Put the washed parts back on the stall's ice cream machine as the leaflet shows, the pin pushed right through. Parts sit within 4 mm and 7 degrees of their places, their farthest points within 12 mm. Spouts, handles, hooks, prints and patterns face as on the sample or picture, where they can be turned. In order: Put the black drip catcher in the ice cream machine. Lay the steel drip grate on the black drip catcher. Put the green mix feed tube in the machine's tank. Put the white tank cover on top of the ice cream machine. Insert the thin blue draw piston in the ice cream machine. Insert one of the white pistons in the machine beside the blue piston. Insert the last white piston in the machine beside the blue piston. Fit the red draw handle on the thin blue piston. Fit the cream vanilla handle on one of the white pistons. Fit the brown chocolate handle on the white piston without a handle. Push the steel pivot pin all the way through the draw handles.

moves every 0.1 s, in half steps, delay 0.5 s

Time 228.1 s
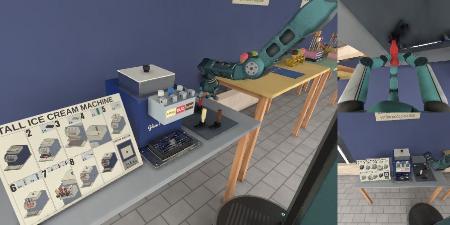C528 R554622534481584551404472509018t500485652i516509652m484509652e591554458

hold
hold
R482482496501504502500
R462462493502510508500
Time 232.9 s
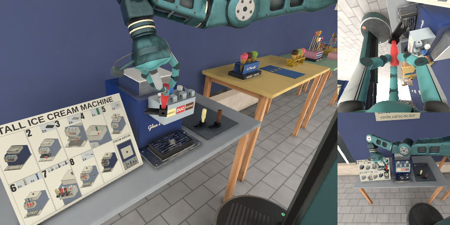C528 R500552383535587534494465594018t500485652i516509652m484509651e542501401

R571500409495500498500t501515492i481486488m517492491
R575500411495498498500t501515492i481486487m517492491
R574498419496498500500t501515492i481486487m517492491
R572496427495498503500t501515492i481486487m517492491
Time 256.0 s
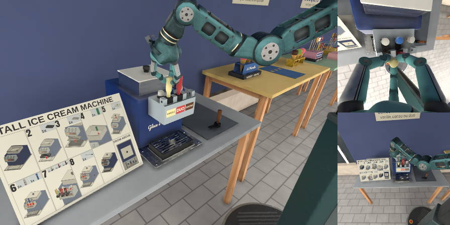C528 R502561430514592538597480513018t500483652i513508652m483510651e573528415

R500474500t500491500i509505500m493504500
R500456500t500489500i511506500m491505500
R509450513498494500500m493504500
R524462531496482500500m497502500
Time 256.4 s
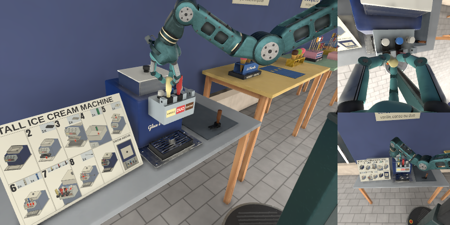C528 R502561430514592538597480513022t500481652i515509652m482511652e573528415

R543482557496472500500
R558502577498468502500i501501500
R567522586498468502500
R571538584500468502500
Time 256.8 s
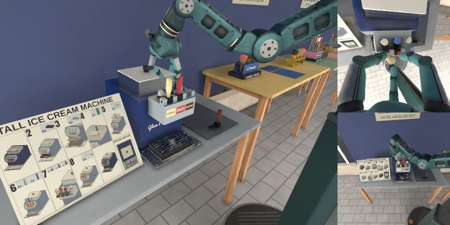C528 R502555430514592538597480513040t500471652i523513652m475515652e571526415

R570550578502470502500
R570558570502470500500
R570564564502468500500
R571570558504468500500
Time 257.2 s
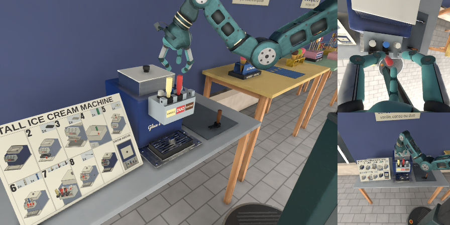C528 R511552442505593538593482532045t500469652i527515652m473516652e576533422

R571574554506468502500
R569576550506468500500
R569578548508468500500
R569580548508468500500
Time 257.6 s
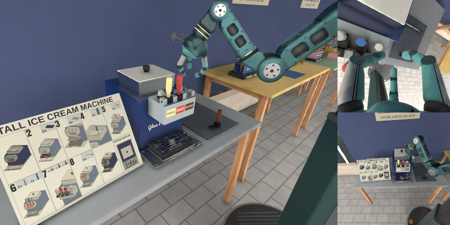C528 R525563458495592538583483552045t500469652i527515652m473516652e590547432

R571580546508468502500
R570578544508468502500
R570580544508468502500
R572582544508468502500
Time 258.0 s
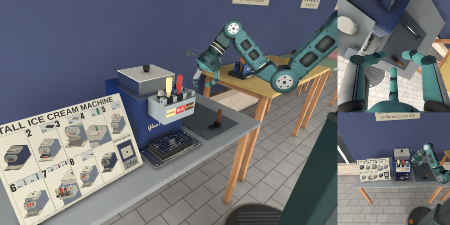C528 R539578469485591539569482570045t500469652i527515652m473516652e609558436

R570580542510468503500
R566574540510470503500
R554562533508474502500
R541546524506482502500
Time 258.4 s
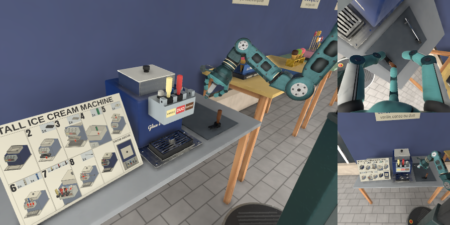C528 R553594479474588539552479583045t500469652i527515652m473516652e625564434

R523526513504490500500
R510510507502496500500
hold
hold
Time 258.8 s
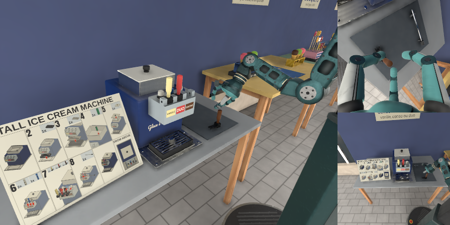C528 R567610487463585537534475591045t500469652i527515652m473516652e635566431

hold
R500514498t500504500i496498500m504498500
R500528498
R500534498500500498500t500504500m504498500
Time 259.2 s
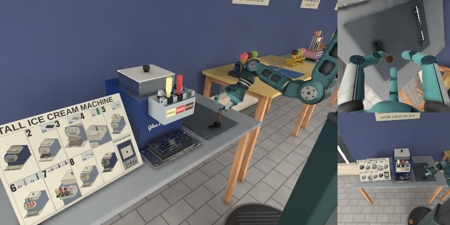C528 R572615490459584537528473592045t500469652i527515652m473516652e638566431

R500530500t500504500i496498500m504498500
R500520500t500504500i496498500m504498500
R500510500t500504500i496498500m504498500
Rt500504500i496498500m504498500
Rt500504500i496498500m504498500
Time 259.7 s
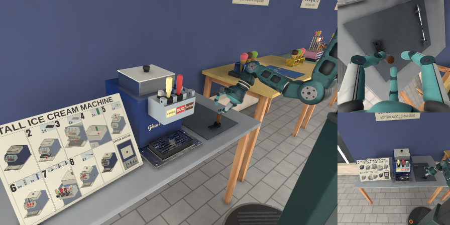C528 R571618489460584537528473592040t500472652i524514652m475514652e638566430

Rt500504500i496498500m504498500
Rt500504500i496498500m504498500
Rt500504500i499499500m502499500
Rt500504498i494496497m506496497
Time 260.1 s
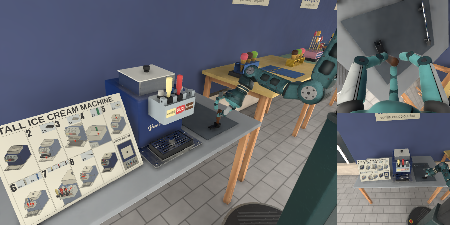C528 R571622489460584537528472592030t500477652i520512652m480512652e637566431

Rt500509495i486492492m514492492
Rt500514492i481489488m519489488
R500498500i483490490
R500492500t500513494m518490490
R500484500i485492492
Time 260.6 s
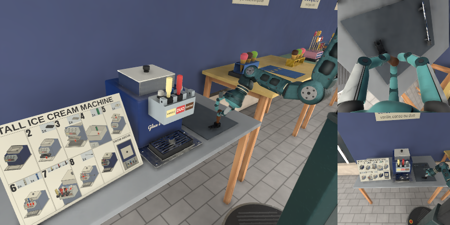C528 R571622489460584537528472592022t500481653i517510653m483510653e637566431

R500478498
R500474500
R500474500
R500482500
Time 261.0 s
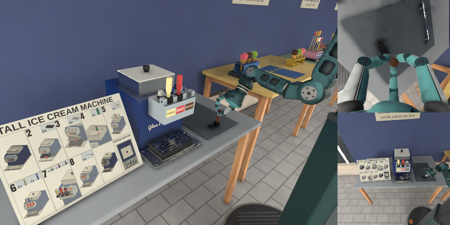C528 R571622489460584537528473592018t500483651i514508651m485509652e637566431

hold
R500500500
hold
R498498500
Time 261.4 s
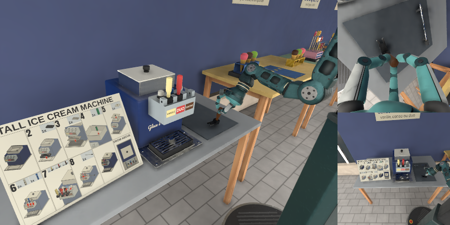C528 R571618489460584537528473592018t500483651i514508651m485509652e638566430

R490482491500508500500
R479462481498518500500
R468440470496528500500i486492493m517489490
R458426464494532500500m517489490
R454416459494536502500m517489490
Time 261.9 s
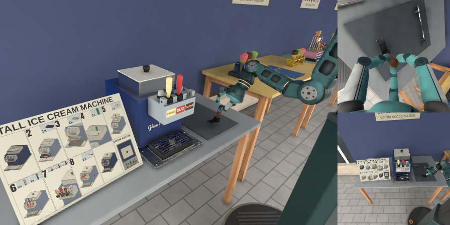C528 R571616489460584537528473592018t500483651i514508651m485509652e637566430

R454416457494538502500t500513493m517488489
R454416457494540502500m517488489
R454416457494540502500m517488489
R457416455494540500500m517488489
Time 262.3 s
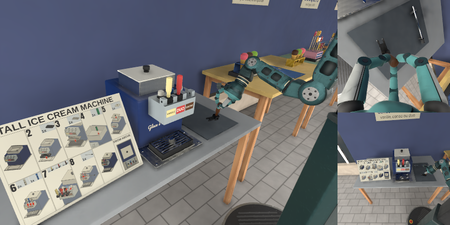C528 R568609486465585540538474589018t500483651i514508651m485509652e637566429

R457418455494540500500m517488490
R456420457496540502500m517488490
R456422457496538502500m516488490
R457422455498538502500m516488490
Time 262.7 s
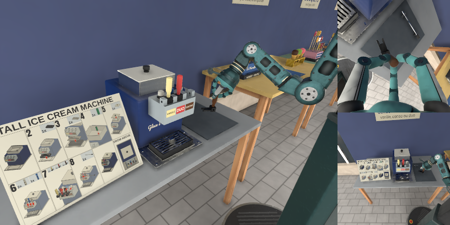C528 R559592477476586545560477577018t500483651i514508651m485509651e632565430

R457424453498540502500m516488490
R457428451498540502500m516488490
R457434449498540502500m516488490
R457444447498538502500m516487490
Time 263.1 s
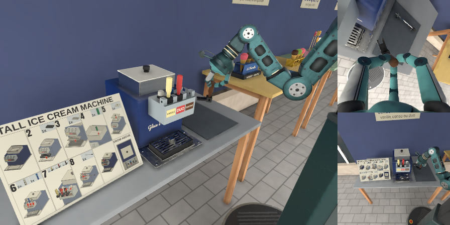C528 R550575469489588547579480557017t500483651i514508651m485509651e618562432

R455454443496538502500m516487490
R455470441494538500500m516487490
R457482441492538498500m516487490
R465494450490534495500m516487490
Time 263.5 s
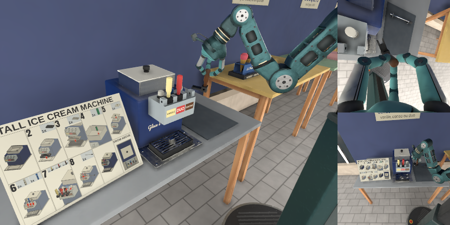C528 R541559459501589546592482533017t500483651i514508651m485509651e600554430

R474502464490530495500i487492493m516487490
R483516487494520498500m516487490
R488524501m516487490
R496520506m516487490
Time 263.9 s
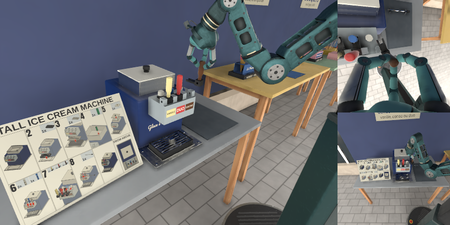C528 R532550447513590542598483507017t500483651i514508651m485509651e586544423

Rm516487490
Rm516486490
Rm516486490
R500502500i487492493m516486490
